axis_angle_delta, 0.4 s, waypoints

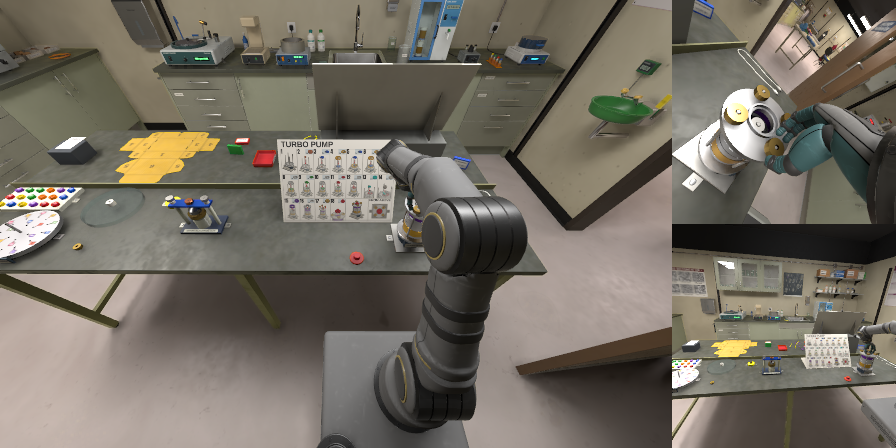R 490 -89 203, 0 -5 -100, 1 -100 5, 31, tips 13 18 104, 20 61 105, 5 61 105. Base. Head 0 50. Camera 17 159 687, 64 0 -77, 0 -100 0

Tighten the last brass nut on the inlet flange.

position: -0.1 0.1 0.0; rotation: 0.00 0.00 1.00 53.8; gripper: 3.3; thumb: 0.0 -0.2 0.0; index: 0.0 0.1 0.0; middle: 0.1 0.1 0.0
base: 0.0 0.0 0.0
